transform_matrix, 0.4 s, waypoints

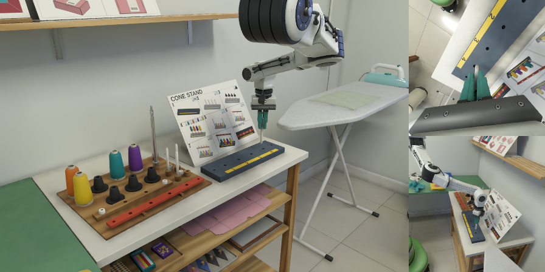R 496 -580 936, 0 0 -100, 93 37 0, 9. Base. Camera 176 641 1396, 40 -84 -38, -91 -42 -2
matrix: -0.370 0.929 -0.002 0.496 0.929 0.370 0.004 -0.580 0.004 0.000 -1.000 0.936; gripper: 0.009
base: 0.000 0.000 0.000

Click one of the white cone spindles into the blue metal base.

matrix: -0.370 0.929 -0.004 0.489 0.929 0.370 0.001 -0.592 0.002 -0.003 -1.000 0.934; gripper: 0.000
